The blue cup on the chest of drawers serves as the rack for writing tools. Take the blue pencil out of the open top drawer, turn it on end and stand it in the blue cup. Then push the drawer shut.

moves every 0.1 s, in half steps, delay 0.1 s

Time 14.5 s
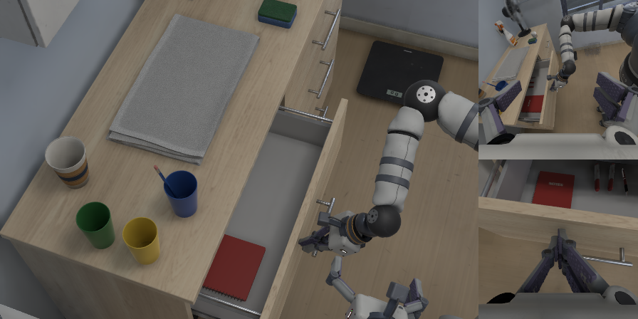C557 R524857420438578513520500598000e587788469 L546763361513548587593525472120e566774262

R391500543497496516500e494514494
R393500542499496516500e491516489
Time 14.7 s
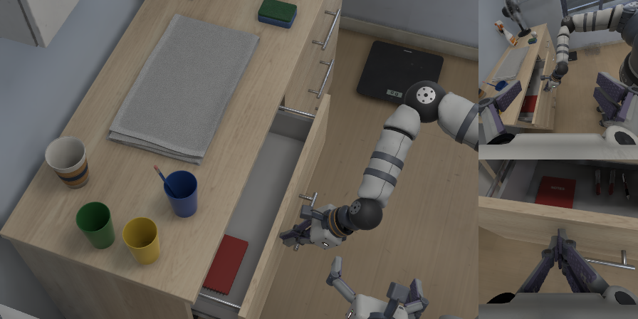C557 R511857425433574511518502598000e586790469 L546763361513548587593525473120e566774262

R407500537501496514500e489516483
R422498530501498510500e488514481
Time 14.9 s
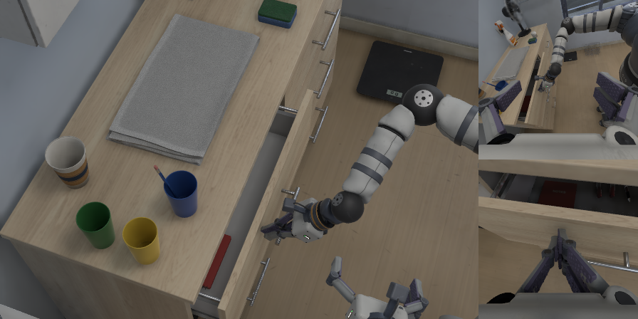C557 R500857429430571509516503599000e585791467 L546763361512548587593525473120e566774262

R442498523498498506500
R459498515
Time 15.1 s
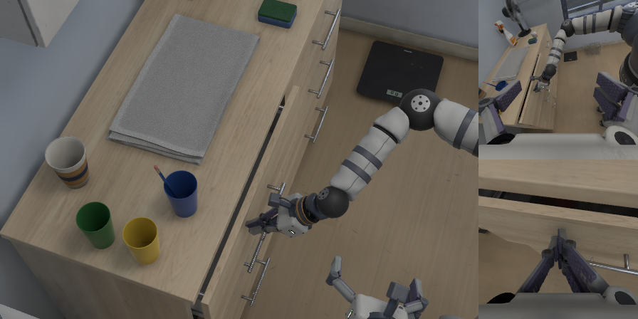C557 R494857431428569509516503599000e584792466 L546763361512548587593525472120e566774262

R467498513
R473500510
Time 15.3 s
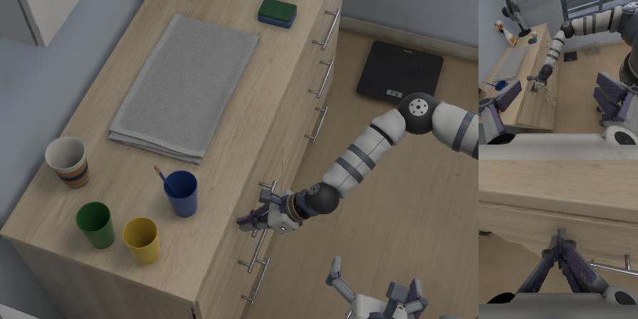C557 R489857433427568508515504599000e582792463 L546763361513548587593525473120e566774262

R482500505
hold
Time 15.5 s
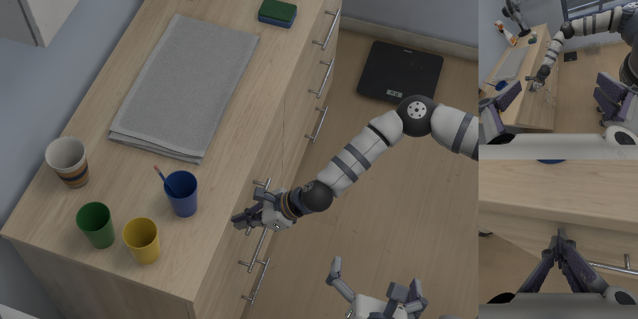C557 R487857434427568508515504599000e582793462 L546763361513548587593525472120e566774262

hold
hold
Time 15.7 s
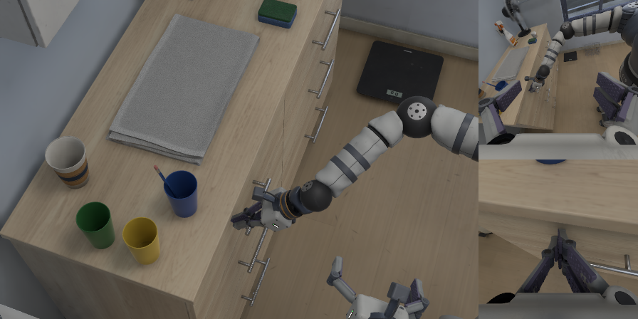C557 R487857434427568508515504599000e582793462 L546763361513548587593525472120e566774262

hold
R512494495
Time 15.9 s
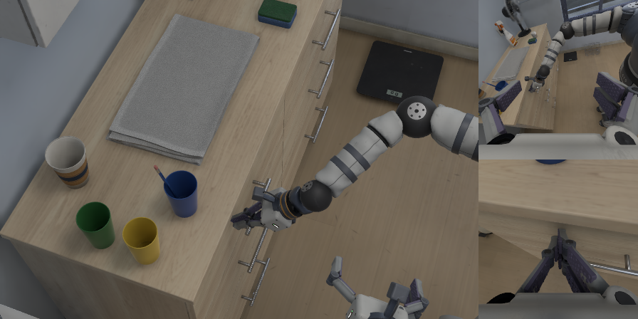C557 R487857434427568508515504599000e582793462 L546763361513548587593525472120e566774262

R531486488500500502540
R558480477500500500540e521486532
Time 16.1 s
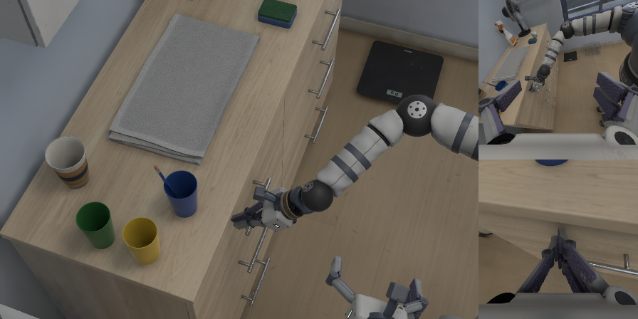C557 R488856433427568508515504599000e582792463 L545763361513548587593525472120e566774262

R576474472500500500540e525484536
R582472470500500500540e525482534
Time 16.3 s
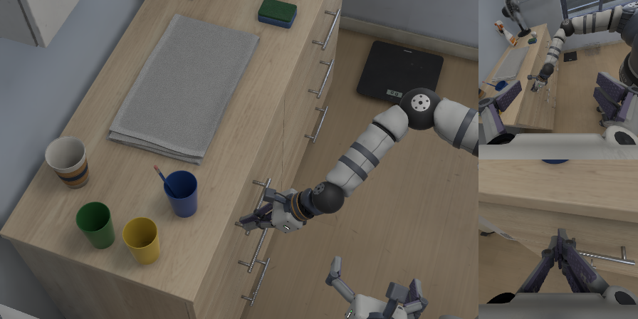C557 R497853430427568508515504599004e586790468 L546763361513548587593525472120e566774263

R576474472500500500540e522480526
R562482477500500498540e515484517
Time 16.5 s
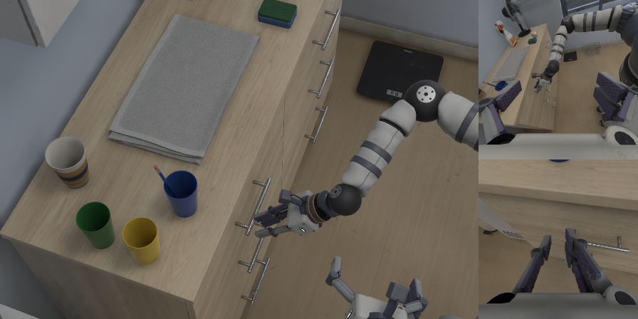C557 R505850427427567508515504599044e588788471 L545763361513548587593525472120e565774263

R543484483500500498540e509488509
R525494490500500498540
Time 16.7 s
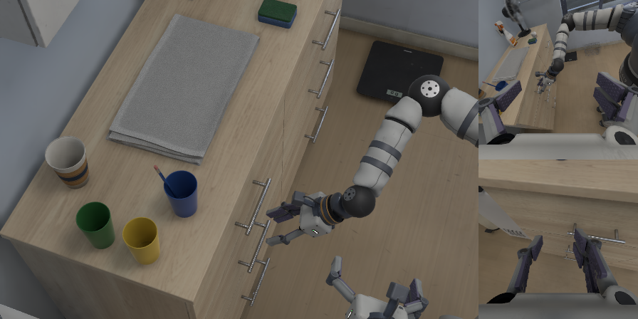C557 R509848426427568508515504599079e589786472 L546763361513548587593525472120e566774262

R510498495500500498540
R502498500500500500525
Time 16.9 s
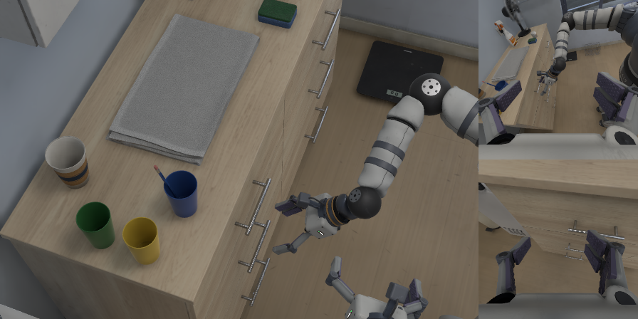C557 R511848425427568508515504599107e589786473 L546763361513548587593525472120e566774263

hold
hold
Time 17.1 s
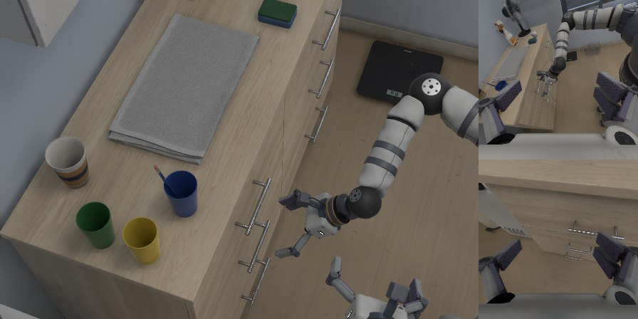C557 R511848425427568508515504599120e589786473 L546763361513548587593525472120e566774263

hold
hold
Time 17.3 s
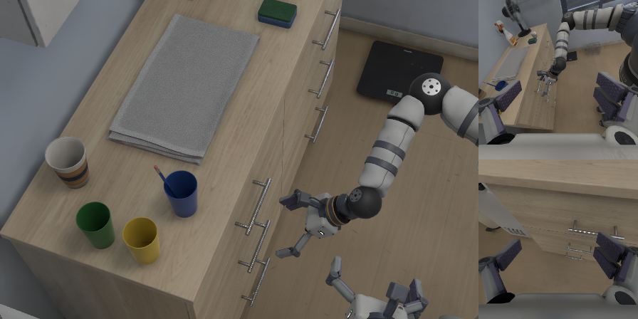C557 R511848425427568508515504599120e589786473 L546763361513548587593525472120e566774263

hold
hold
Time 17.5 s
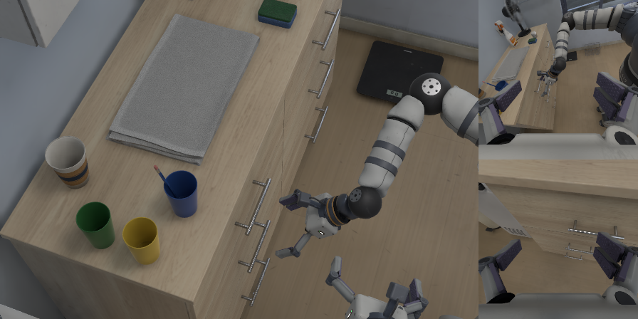C557 R511848425427568508515504599120e589786473 L546763361513548587593525472120e566774263

hold
hold
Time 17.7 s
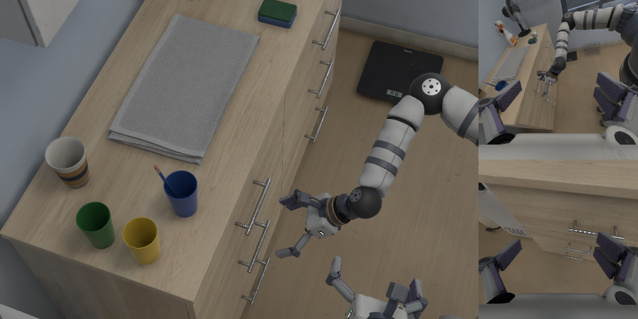C557 R511848425427568508515504599120e589786473 L546763361513548587593525472120e566774263

hold
hold
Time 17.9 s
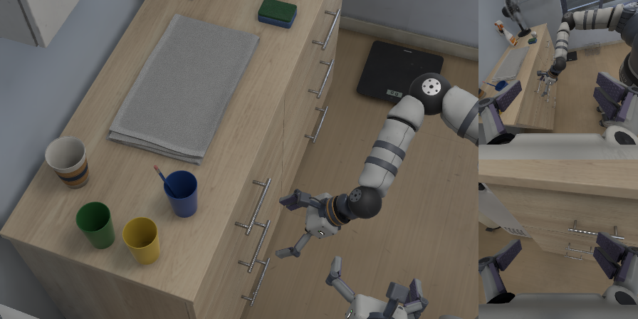C557 R511848425427568508515504599120e589786473 L546763361513548587593525472120e566774263

done
